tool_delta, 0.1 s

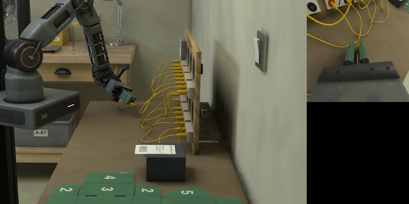R -90 494 1981, 63 38 -68, -57 -37 -73, 11. Base. Camera 568, 0 25 97, 100 -1 0

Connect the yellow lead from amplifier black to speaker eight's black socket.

R504486501519512472489 B500500500
